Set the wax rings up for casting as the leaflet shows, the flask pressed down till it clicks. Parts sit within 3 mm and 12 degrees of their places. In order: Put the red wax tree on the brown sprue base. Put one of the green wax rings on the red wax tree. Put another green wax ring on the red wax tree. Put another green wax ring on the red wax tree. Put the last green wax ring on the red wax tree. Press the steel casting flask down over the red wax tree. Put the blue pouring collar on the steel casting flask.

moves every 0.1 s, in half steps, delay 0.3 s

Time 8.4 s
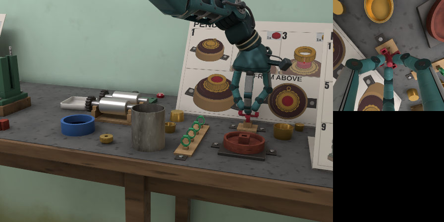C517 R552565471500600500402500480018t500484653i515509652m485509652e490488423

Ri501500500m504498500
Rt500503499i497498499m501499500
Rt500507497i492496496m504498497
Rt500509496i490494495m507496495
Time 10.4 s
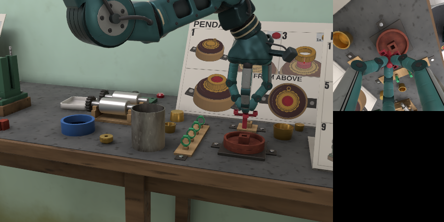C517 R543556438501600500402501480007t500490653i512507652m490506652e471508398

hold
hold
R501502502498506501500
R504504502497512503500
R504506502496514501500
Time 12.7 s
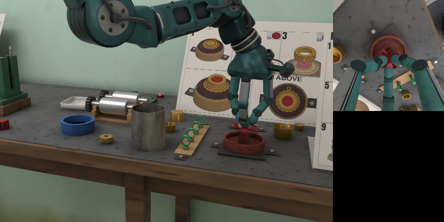C517 R543562436499600497400498491010t500488653i513507653m489506652e472508399

Rt500490499i504503500m495503500
Rt500491499i503501500m496502500
Rt500494500
R500490500t500500501
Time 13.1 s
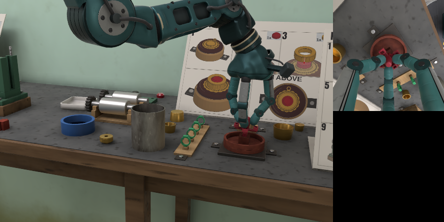C517 R543563436499600497400498491018t500484652i516509652m485509652e472508399

R500468500t500503501
R494458508500494500500m500500501
R484464524501484502500
R474478537503476500500
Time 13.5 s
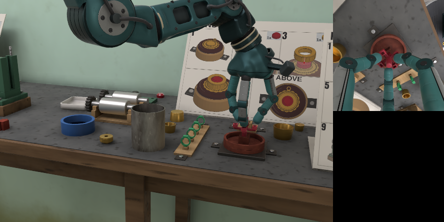C517 R543561436499600497400498491026t500477653i518510653m483510652e472508399

R467494548502470499500
R462506555500466500500
R461512559503466500500
R459516560503468500500
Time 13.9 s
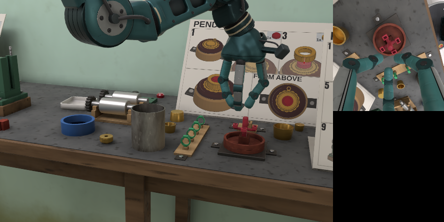C517 R539554442499600498403499477024t500479653i518510653m483510653e471508400

R458516562503468500500
R458516562503468500500
R458518562503468500500
R466530552503472500500
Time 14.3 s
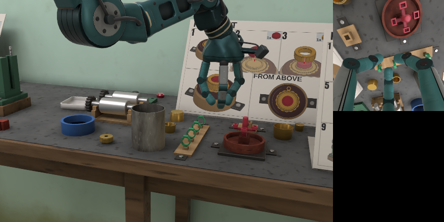C517 R530557455500600498412499453024t500479653i518510653m483510653e467509402

R479544534503482500500
R489548515501490502500
R495538504
R500524500502500499500
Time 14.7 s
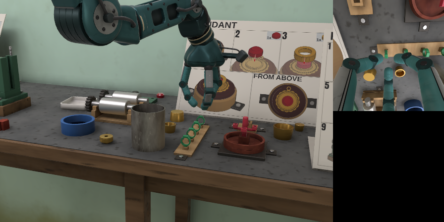C517 R521563467500600499424500435024t500479653i518510653m483510653e466508405

R500510500
hold
hold
hold
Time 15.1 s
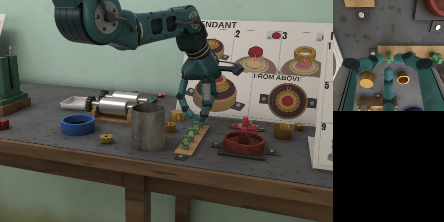C517 R520570468500600500426500433024t500479653i518510653m483510653e465508405

Rt500506500i496497500m505497500
hold
Rt500506500i495497500m505497500
Rt500506500i495497500m505497500
Rt500506500i495497500m505497500
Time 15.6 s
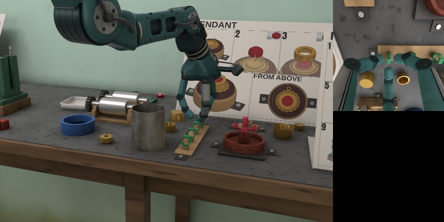C517 R520570468500600500426500433020t500482653i516509653m485509653e465508405

Rt500506500i495497500m505497500
Rt500500499i499500499m506497499
Rt500503498i496498498m503499498
Rt500507496i492495495m506497496
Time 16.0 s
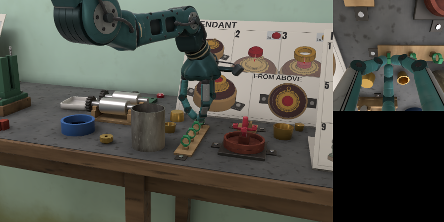C517 R520570468500600500426500433008t500489653i512507653m490506653e465508405

Ri492495496m504498497
R502490499500502500500
R502472499500504500500t500506498
R502464496500512500500
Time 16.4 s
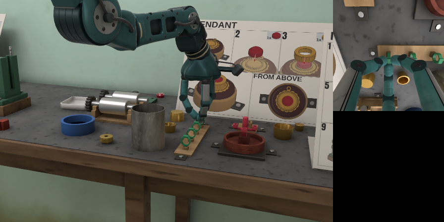C517 R520570468500600500426500433004t500489653i511507653m493504652e465508405

R505466493500522500500i493495497
R508470491500532500500
R509472489500536500500
R511474488498536501500
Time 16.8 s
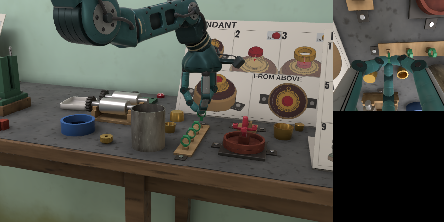C517 R521564467500600500421500438004t500490653i511506653m493504652e465508405

R513476487498536501500
R514476486500536500500i493495496m502499499
R514478483500536500500i493494496
R516482479497538500500i493494496
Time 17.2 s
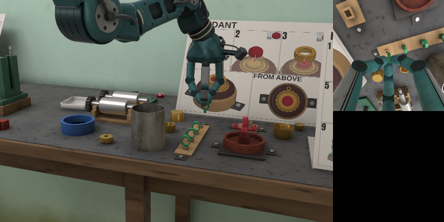C517 R523558465500600500408500462004t500490653i511506654m493504652e466508406

R519486476497538500500i493494496
R522490474500536500500i493494496
R526490468500536500500i493494496
R527492467500536500500i493494496
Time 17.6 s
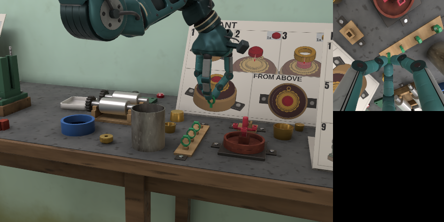C517 R526554461500600500401500489004t500490653i511506653m493504652e467507408

R527494467498536501500i493494496
R527494467498536501500i493494496
R528492468499536498500i493494496
R527494467499536498500i493494496
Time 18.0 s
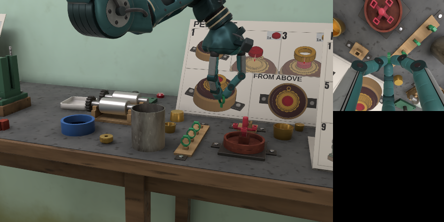C517 R532552454500600501402500517004t500490653i511506653m493504652e470506409

R529494466500538500500i493494496
R529494466500538500500i493494496
R529496463498536501500i493494496
R530500462498534501500i493494496
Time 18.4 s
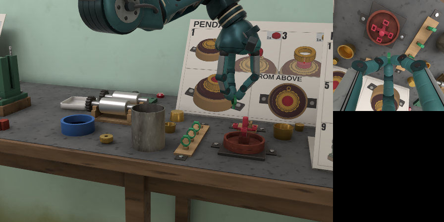C517 R538551447500600500410500544004t500490653i511506653m493504652e475504409

R530504462500534500500i493494496
R525514471499526498500i493494496
R513528484499514498500i493494496
R503528495i493494496
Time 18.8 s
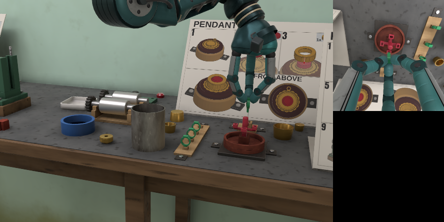C517 R545550439500600500426500567004t500490653i511506653m493504652e480501409

R500514500i493494496
R500502500500500500500i493494496
Ri493494496
R500500500i493494496
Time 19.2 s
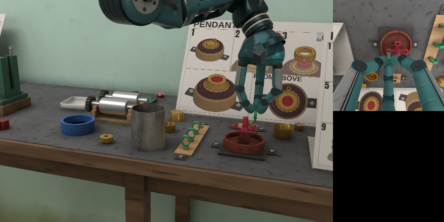C517 R548555435500600500433500574004t500490653i511506653m493504652e483500409

R500502500i493494496
R501506502i493494496
R501506502i493494496
R500506500i493494496
R500504500i493494496
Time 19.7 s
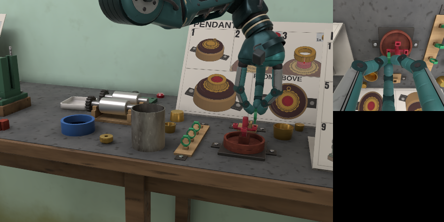C517 R548555435500600500433500574004t500490653i511506653m493504652e483500409

R500504500i493494496
R500504500i493494496
R500504500i493494496
R500504500i493494496
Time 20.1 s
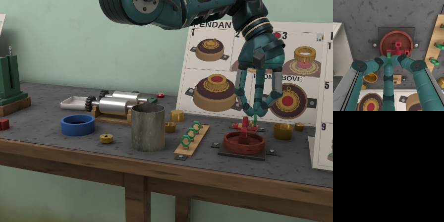C517 R548557436500600500433500574004t500490653i511506653m493504652e483500409

R500504500i493494496
R500504500i493494496
Ri493494496
Ri493494496
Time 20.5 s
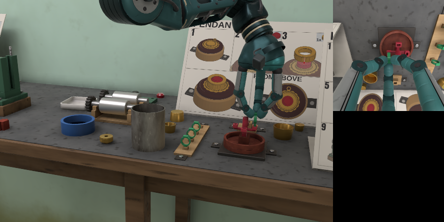C517 R548558436500600500433500574004t500490653i511506653m493504652e483500409

Ri493494496
Ri493494496
Rt500498500i502501500m498501500
hold
Rt500498500
Rt500498500i502501500m498501500
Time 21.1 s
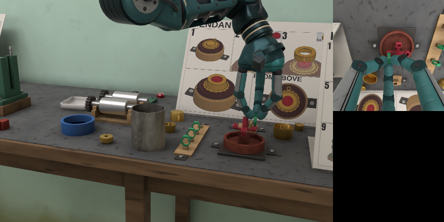C517 R548558436500600500433500574004t500490653i511506653m493504652e483500409

Rt500498500
Rt500498500i501500500m498501500
Rt500498500i499500500m498501500
Rt500498500
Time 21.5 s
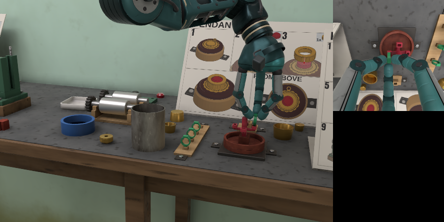C517 R548558436500600500433500574009t500487654i513508653m491505652e483500409

Rt500498500m498501500
Rt500498500
Rt500498500m498501500
Rt500498500i501500500m498501500
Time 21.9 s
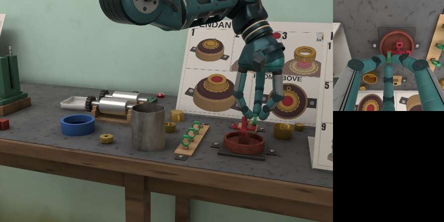C517 R548558436500600500433500574012t500484654i513508653m489506652e483500409

Rt500498500
R500496500i501501500m498501500
R500492500t500498499m498501500
R498482501t500498499m498501500
R497468503i500500499m497502500
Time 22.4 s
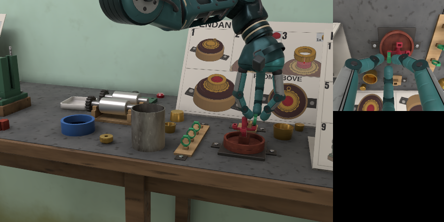C517 R548558436500600500433500574017t500481654i513508653m487508652e483500409

R494460508t500498499
R489462517t500497500m498501501
R489472517t500498500
R495488509
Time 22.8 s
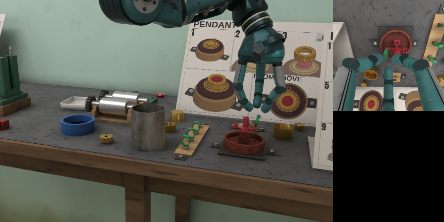C517 R548553436500600500433500574020t500479653i514508653m484509652e483500409

hold
hold
hold
R491500505500486500500t500501500i502501500m502499499
